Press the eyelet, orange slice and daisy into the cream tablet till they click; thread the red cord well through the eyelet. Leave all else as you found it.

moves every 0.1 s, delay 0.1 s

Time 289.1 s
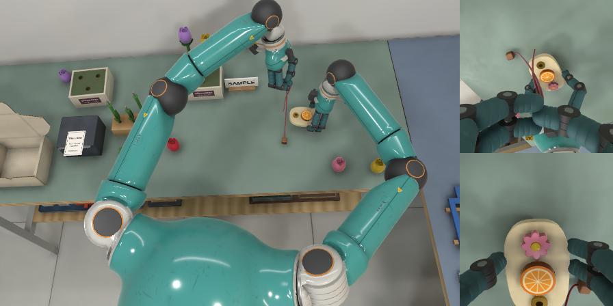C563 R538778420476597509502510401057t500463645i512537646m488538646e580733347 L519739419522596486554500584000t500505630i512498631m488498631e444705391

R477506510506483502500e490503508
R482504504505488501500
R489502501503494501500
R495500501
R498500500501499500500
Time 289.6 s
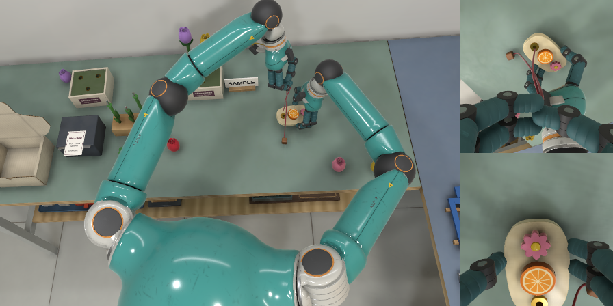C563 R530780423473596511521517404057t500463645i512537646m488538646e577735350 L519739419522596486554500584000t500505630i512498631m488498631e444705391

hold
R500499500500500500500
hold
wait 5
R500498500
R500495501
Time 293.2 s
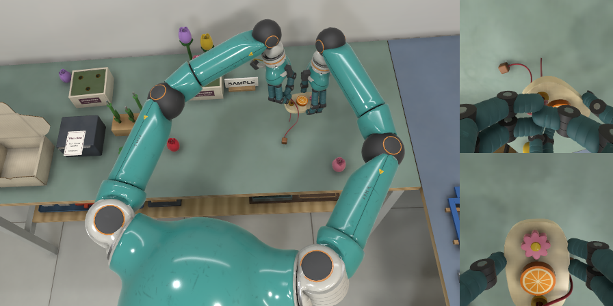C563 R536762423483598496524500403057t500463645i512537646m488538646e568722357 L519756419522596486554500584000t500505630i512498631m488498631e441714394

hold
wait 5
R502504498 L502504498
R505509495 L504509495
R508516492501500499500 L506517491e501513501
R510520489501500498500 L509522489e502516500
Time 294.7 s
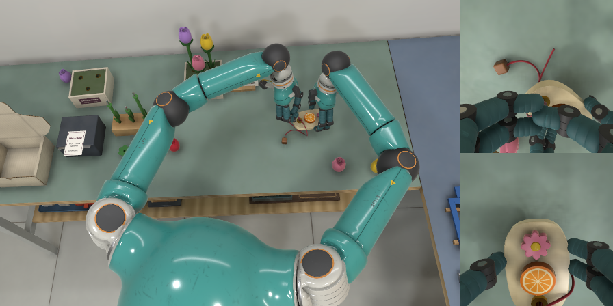C563 R543778415487599497524500403057t500463645i512537646m488538646e580731348 L525772410522596486554500584000t500505630i512498631m488498631e442725393

R505514494501500496500 L504516494
R502510497501500496500 L502512497
R500507499501500496500 L501508499
R500504500 L500506500
R499502500500500498500 L500504500
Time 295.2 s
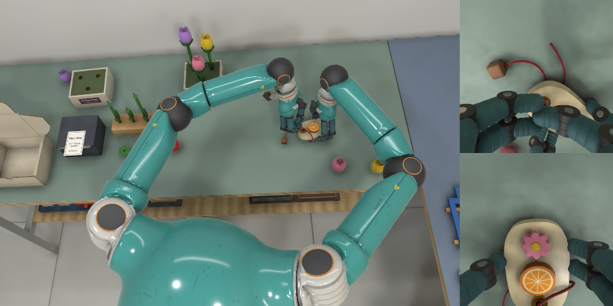C563 R545784413494600499523500403057t500463645i512537646m488538646e581732347 L527779408522596486554500584000t500505630i512498631m488498631e443729393

L500502500
hold
hold
Rt500513498i500491500m500489499 Lt500498498
Rt500504500i500497500m500496500 Lt500501498i500498499m500498499
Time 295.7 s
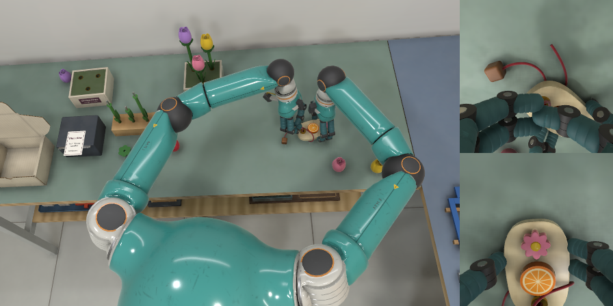C563 R545785413495600499523500403058t500463645i512537646m488538646e581732347 L527780408522596486554500584000t500505630i512498631m488498631e443729393

Rt500499500i500501500m500501500 Lt500508499i500490500m500490500
Rt500498500i500502500m500502500 Lt500513501i500485500m500490499
Rt500497500i500503500m500503500 Lt500513503i500486501m500486501
Rt500496500i500504500m500504500 Lt500507500
R500501500t500491500i500508500m500508500
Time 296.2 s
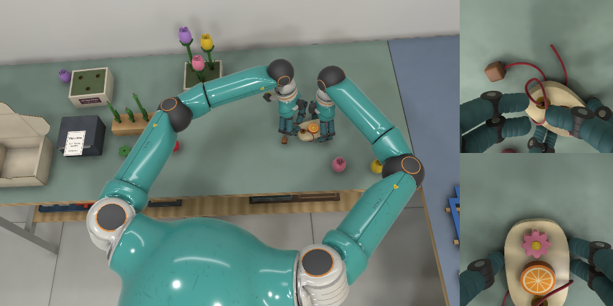C563 R545784413495600499523500403064t500459646i512539647m488541647e581732347 L527780408522596486554500584015t500518631i512484631m488486630e443729393

Rt500493500m500506500
hold
Rm500501500
R500499500 L499500500
R501495500 L498496500
R502489501 L495490499501500501500
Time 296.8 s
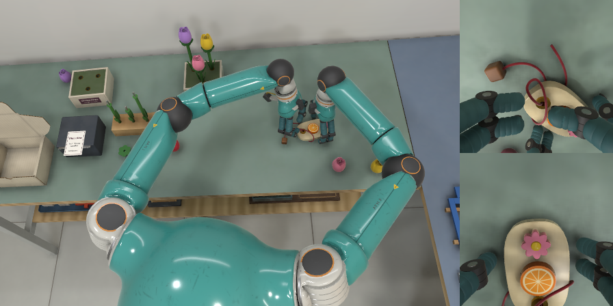C563 R545784413495600499523500403078t500452646i512547647m488547647e581732347 L527780408522596486554500584020t500519629i512482631m488482631e442729393

R503482500501500499500 L492481497
R505476499502500499500 L488475497502499499500t500504501i500496500m500496500
R510472498506500498500 L481472496506499498500t500512502i500488500m500488500
R517471496511500496500 L475471494511499497500t500513500i500488499m500488499
R525471492517500493500 L469471492516498496500i500491500
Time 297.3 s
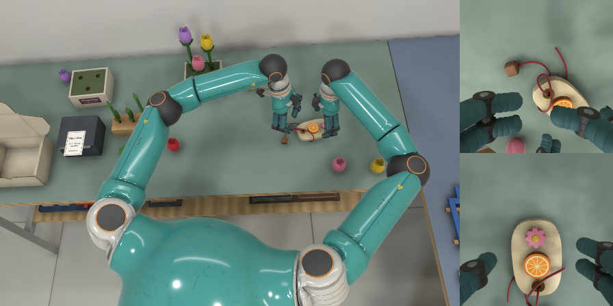C563 R548774412497600503523504403078t500452646i512547647m488547647e583727345 L521770407523597491553495585028t500523630i512478631m488478631e435724396

R530472489522500492500 L465472491521497494500t500504499m500496500
R530473489523501492500 L464474490522497494500i500498500
R528475491521501492500e524483459 L466476491520497494500
R521482493515500494500e516488469 L474482494515498496500
R514489495510500496500e510492478 L484488496510499498500
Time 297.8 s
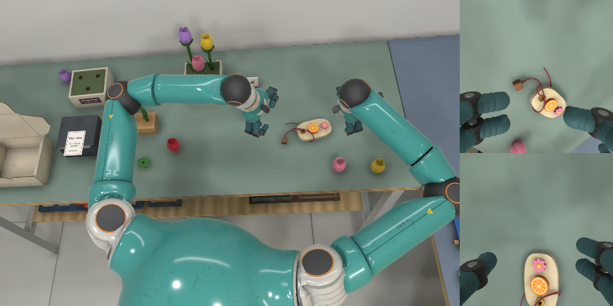C563 R564758408513590542526538411078t500452646i512547647m488547647e599718322 L502754403534589530545457578046t500532629i512469631m488470631e408714398

R508496498e505498489 L492495498505500499500
hold
L500501500
R499499500
hold
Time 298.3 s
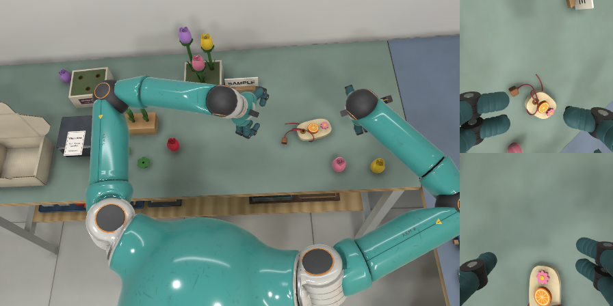C563 R567756407515587547527543414078t500452646i512547647m488547647e601718320 L499752403536586536544451575046t500532629i512469631m488469631e406714398

hold
hold
hold
hold
hold
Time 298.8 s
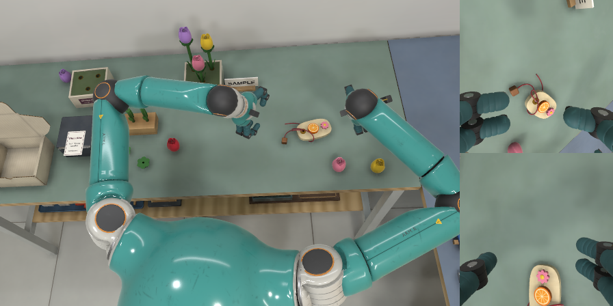C563 R567756407515587547527543414078t500452646i512547647m488547647e601718320 L499752403535587535545451575046t500532629i512469631m488469631e406713398

hold
hold
hold
hold
hold
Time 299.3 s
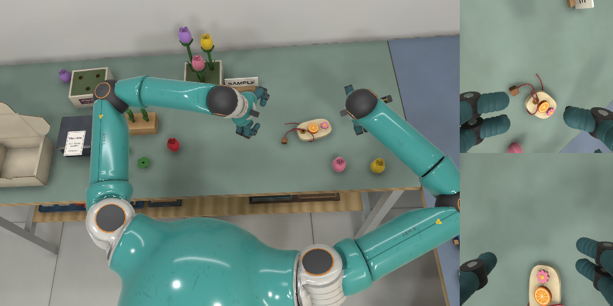C563 R567756407515587547527543414078t500452646i512547647m488547647e601718320 L499752403535587535545451575046t500532629i512469631m488469631e406713398

done
